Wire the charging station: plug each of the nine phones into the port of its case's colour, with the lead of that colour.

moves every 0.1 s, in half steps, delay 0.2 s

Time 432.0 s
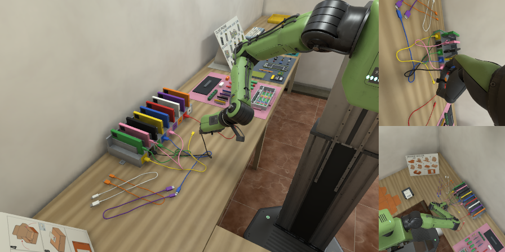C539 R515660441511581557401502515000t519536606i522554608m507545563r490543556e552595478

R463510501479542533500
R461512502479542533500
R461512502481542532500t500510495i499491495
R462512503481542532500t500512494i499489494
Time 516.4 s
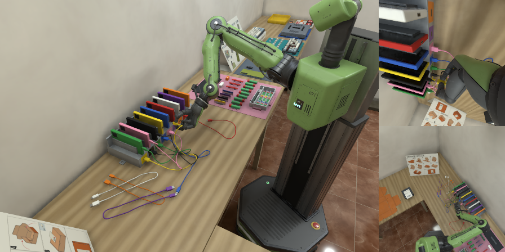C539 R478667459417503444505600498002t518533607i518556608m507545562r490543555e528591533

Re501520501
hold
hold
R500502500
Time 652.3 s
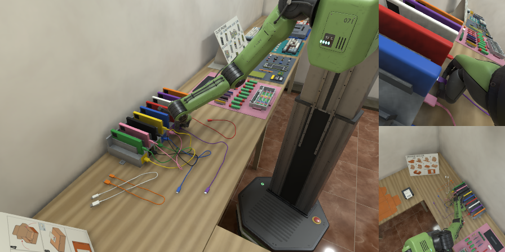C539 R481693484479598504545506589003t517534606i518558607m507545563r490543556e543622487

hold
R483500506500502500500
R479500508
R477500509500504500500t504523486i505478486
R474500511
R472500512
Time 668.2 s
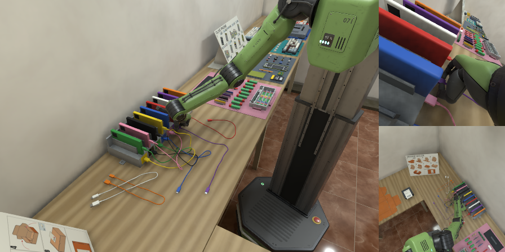C539 R481691484482598505547504588004t516533607i518559608m507545563r490543556e541621486

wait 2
R489500502
R488500503500502500500
R486498504
R484500505
hold
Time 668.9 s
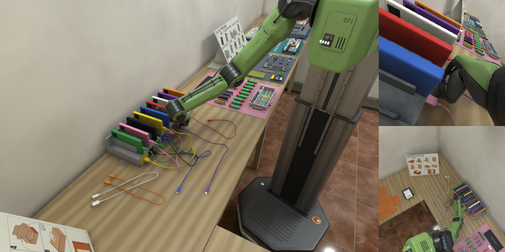C539 R480691484482598506548504587004t516533607i518560608m507545563r490543556e540620485

hold
hold
hold
hold
hold
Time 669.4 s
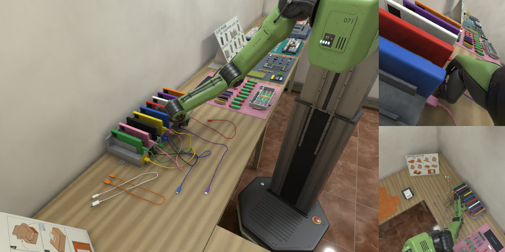C539 R480691484482598506548504587004t516533607i518560608m507545563r490543556e540620485

hold
R482498504498502501500
R480498505
R478500507498502501500
R480500505498502501500
R480498505t508522486i505479485
R483496506
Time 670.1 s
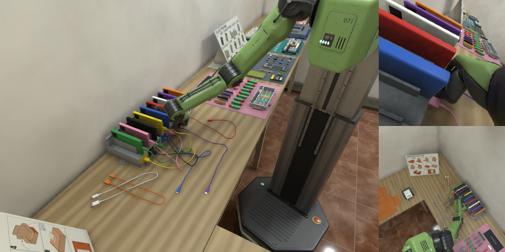C539 R478691485482598506550504587002t514534606i519558607m507545563r490543556e538619484

R481496507
R479496508
R477496509t506522485
hold
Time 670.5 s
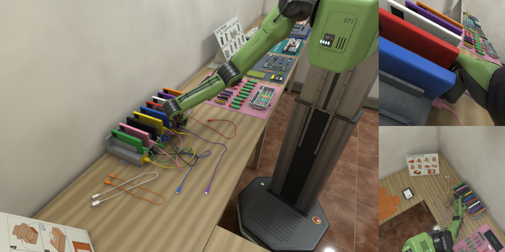C539 R478692485482598506550504587002t515534606i518558607m507545563r490543556e538619484

hold
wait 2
R490498504500500500500t503512494i502488494
R499498498t501500500i500499500
R502498499t500498500i500501500
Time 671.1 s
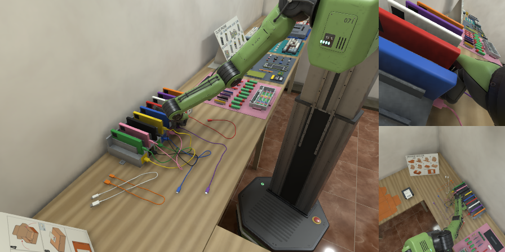C539 R478692485482598506550504586002t514535606i518559607m507545563r490543556e538619484

R502498499t500497499i500502499
R503498498t500496499i500503499
R504494495t501494500i499506500m500499503r500499502
R511486491502500499500t502494500m500499506r500499505
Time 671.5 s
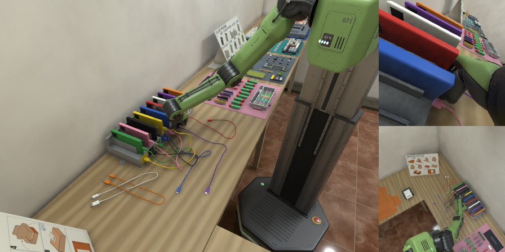C539 R478691485482598506550504586006t514532606i518561607m507545563r490543556e539619484

R519476488503498501500t503494501m500500506r500499505
R524462485502490503500t502499500m500500506r500499506
R525452484498480508500t501501500m500500505r500499505
R526446481493466511500r500499504
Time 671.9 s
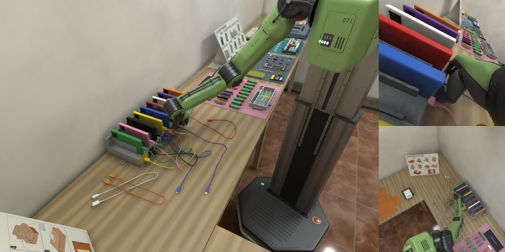C539 R480688483482598507549503587015t517525606i517566608m507544569r490541561e542621488

R527442479492456514500t500501500m500500502
R524438478491452512500r500500501
R521436477493450511500
R513436480496450512500
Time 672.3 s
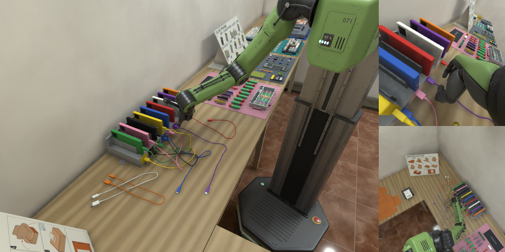C539 R486676479473596497525510596013t517527606i517567608m507544573r490540565e552624501

R506438482497448511500
R496440486502448511500
R488444489506450510500
R478452495511452510500
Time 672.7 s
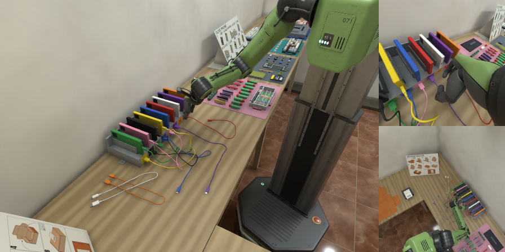C539 R488663475469594484488513598013t517527606i517567608m507544574r490540566e555621513

R471458499514452510500
R467468504514458510500
R466476507514464510500
R469484507511472507500
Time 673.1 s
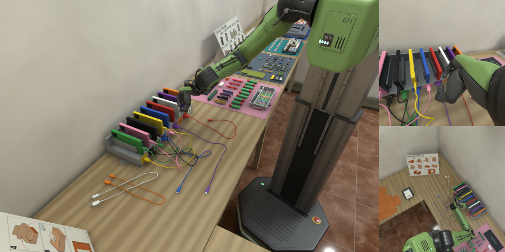C539 R483653474468593480454503589013t517527606i517567608m507544574r490540566e553614522

R474488507510480505500
R484494505507490503500
R494496501
hold
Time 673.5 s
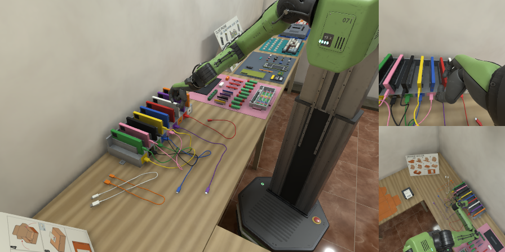C539 R477650475468593482439494579013t517527606i517567608m507544574r490540566e550610526

hold
B500500501
B500500508
B500500522
R501500497500498500500 B500500539
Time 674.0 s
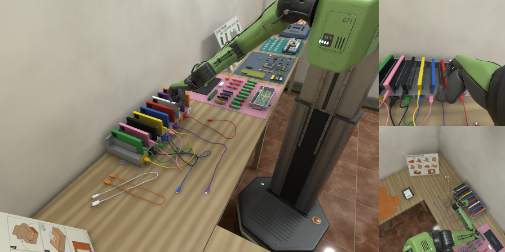C539 R477649475468593482438494578013t517527606i517567608m507544574r490540566e550610525

B500500554
R500500496 B500500565
B500500572
B500500575
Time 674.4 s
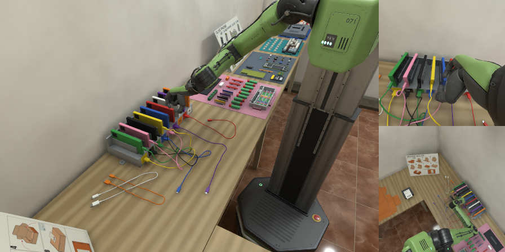C539 R476650453471593477427494568013t517527606i517567608m507544574r490540566e541610513

B500500574
B500500569
B500500561
B500500549
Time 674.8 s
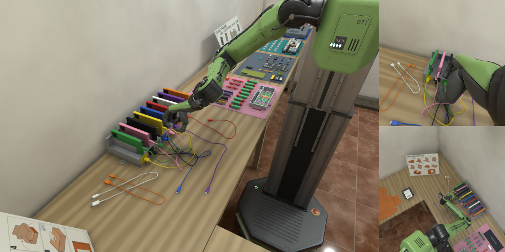C539 R480650424476593472416494553013t517527606i517567608m507544574r490540566e532610493

B500500535
R500500502 B500500518
hold
R500500504
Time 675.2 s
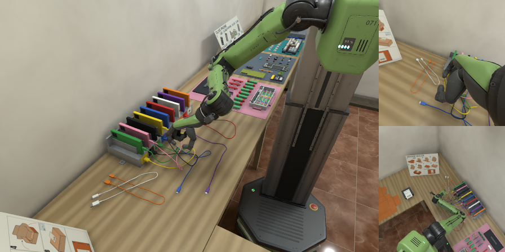C539 R486650405479593469409494542013t517527606i517567608m507544574r490540566e529610482

hold
hold
hold
hold
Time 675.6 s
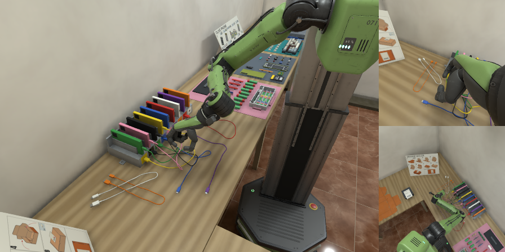C539 R486650405479593469409494542013t517527606i517567608m507544574r490540566e529609483

R500508500e500508500
R500520500e500520500
R500534500e500534500
R500544500e502542500
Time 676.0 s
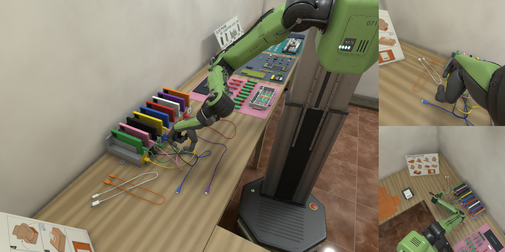C539 R486651405479593469409494542013t517527606i517567608m507544574r490540566e529611483

R502554500e504548502
R502554500e502548500
R502550500e502548500
R500546498e500546498
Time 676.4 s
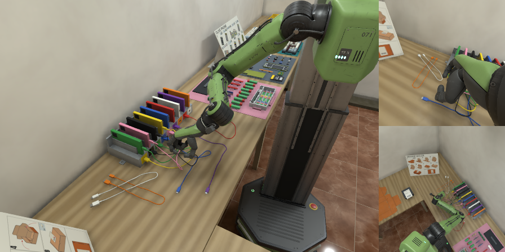C539 R486662405480593469409494542013t517527606i517567608m507544574r490540566e529621483

R500548498e500548500
R500550498e502548500
R502548500e500546500
R502546500e500546500
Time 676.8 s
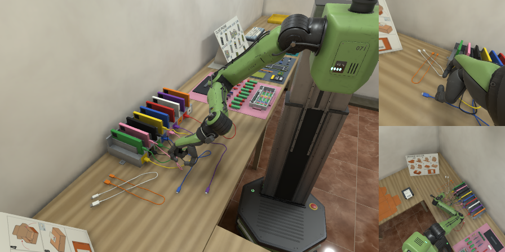C539 R486673405480593469409494542013t517527606i517567608m507544574r490540566e529631483

R502546500e500546500
R500548498e500546500
R500548498e500546500
R500542500e498546498
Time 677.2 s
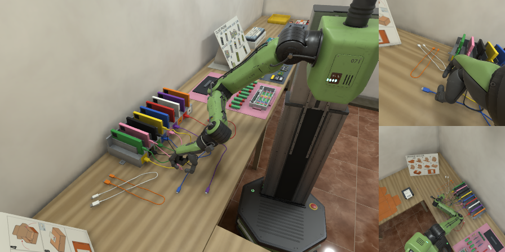C539 R486682405480593469409494542013t517527606i517567608m507544574r490540566e529640483

R502532500e496540498
R502518500e498526498
hold
hold
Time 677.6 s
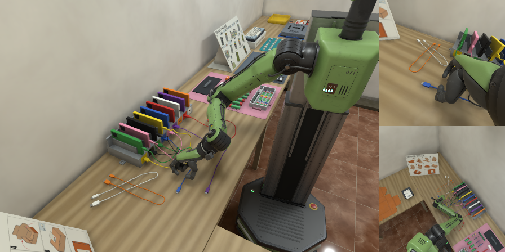C539 R486689405479593469409494542013t517527606i517567608m507544574r490540566e529649483

hold
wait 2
R500500500
hold
hold
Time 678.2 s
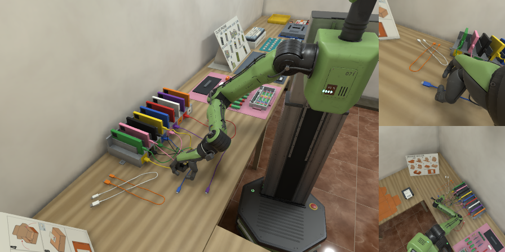C539 R486689405479593469409494542013t517527606i517567608m507544574r490540566e529648483

hold
R495506490
R492514481498498496500
R490520473496498496500
R489522471495496494500
R490520473498496496500
R492518477498496496500
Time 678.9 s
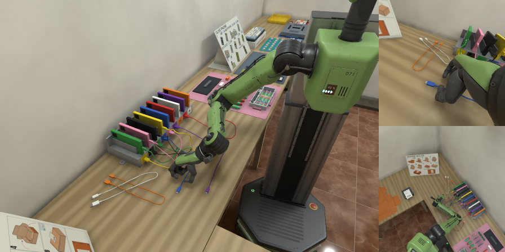C539 R484692401482593467409497541013t517527606i517567608m507544574r490540566e531652479

R494516480498496496500
R497516486500496498500
R499512492500496498500
R500510498
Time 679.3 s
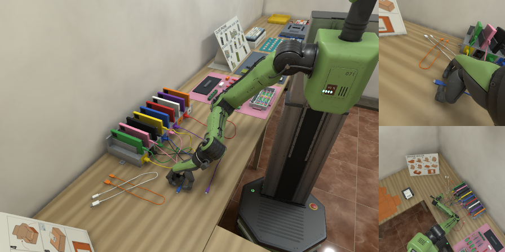C539 R483695396486593466408500538013t517527606i517567608m507544574r490540566e532654475

R500510500500496500500
R500510502
R498510502502498500500
R498508502
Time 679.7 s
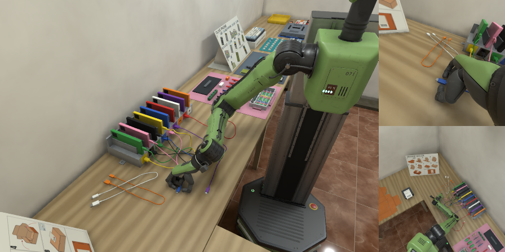C539 R483697395487593465407500536012t517528606i517567607m507544574r490540566e533655475

hold
hold
Rt500508501i501492501
R498510502t500505500i501496499
Rt501513495i502488494m500500498r500500498
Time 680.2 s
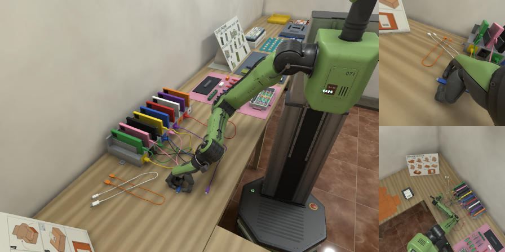C539 R483697395487593466406500535012t518528606i517567607m507544574r490540566e533655475

Rt502520490i504483489m500500497r500500497
Rt502520490i504483490m500500497
Rm500500497r500500497
Rt502519489i504482489m500500497r500500497
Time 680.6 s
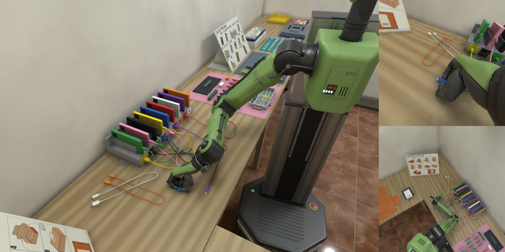C539 R483698395487593465406500535001t519535604i518560605m507544571r490540563e533655475

Ri504481489m500500497
R496506502t501518489m500500497r500501497
hold
R496504502t501519488m500500497r500501497
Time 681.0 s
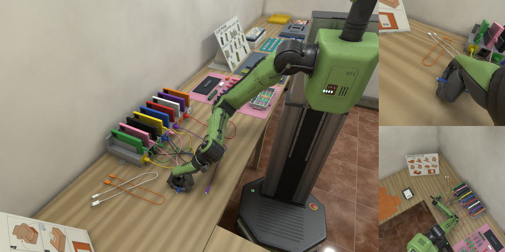C539 R483697395487593465406500535000t519536605i518560606m507544568r490540560e533655475

R496502502500502500500
R496498502500504500500
R498492500500504500500t501518488i504482488m500501498r500501499
R495482488500504500500
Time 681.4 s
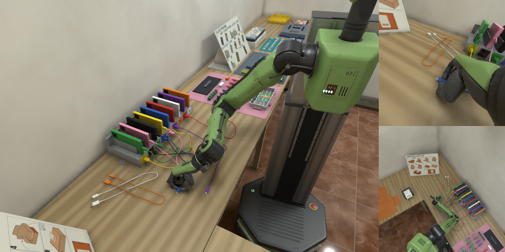C539 R483697395487593465407500536000t519536605i518559607m507544564r490542557e533655475

R492470477500504500500t500514491i503486491m500501498r500501499
R490464473500504500500t499509494i502490494m500501498r500501498
R492466475502504500500t499504496i501494496
R495478484t499504497
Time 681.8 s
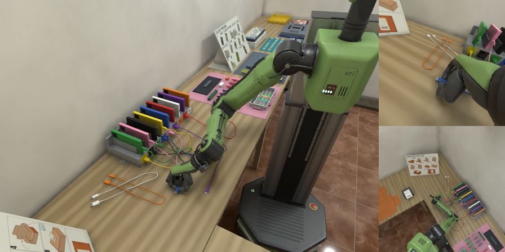C539 R481693392486593466408500538001t519536606i518559607m507545562r490543556e532655470

Ri501495497m500500501
Rt500508497i502492497r500500501
hold
hold
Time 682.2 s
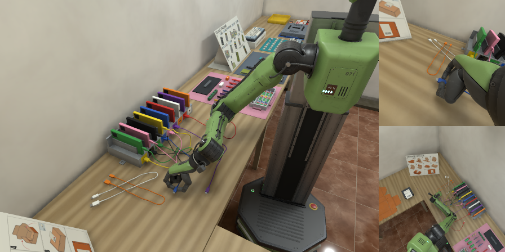C539 R480689390486593467408500540002t518536605i518559606m507546562r490543554e531655467

Rt501509496i501491495
hold
R500492500t500508497e500492502
R500478500i500492496e500480502
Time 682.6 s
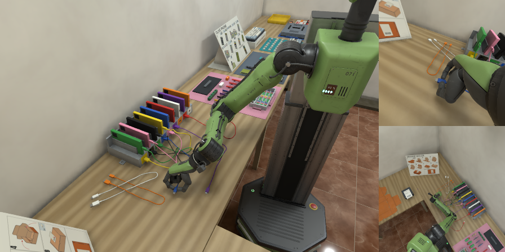C539 R480689390486593467408500540001t518536605i519559607m507546562r490543555e531655467

R500464500t501507497e500464502
R500454500e500456502
R500444500i502493496e498452500
R500444500e498452500
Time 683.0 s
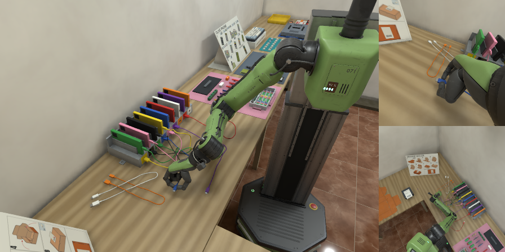C539 R480684390485593467408500540001t518536606i518559608m507546562r490543555e531649467

R500448502t500506497e498452502
R500452502e500454502
R500450500e500454502
R500454500e500454500
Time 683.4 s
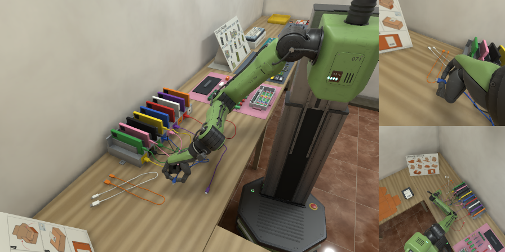C539 R480671390485593467408499540001t518536606i519559608m507546562r490543555e530638467

R500452500e500454502
R500452502e500454502
R500452500e500454502
R500456500e500454502
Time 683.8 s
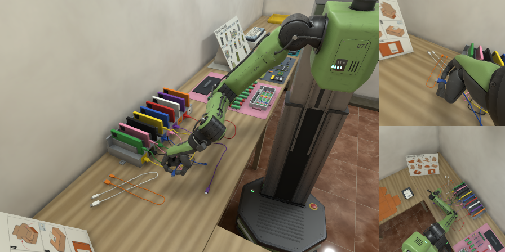C539 R480663390485593467408499540001t518536606i519559608m507546562r490543555e530628467

R500464500e504456502
R500478500e502470502
hold
R502498500
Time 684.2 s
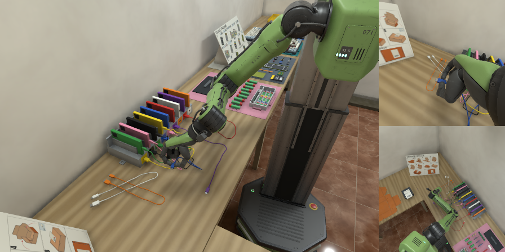C539 R480654390485593467408500540001t518536606i519559608m507546562r490543555e531620467

hold
hold
hold
Rt501506498i500493496
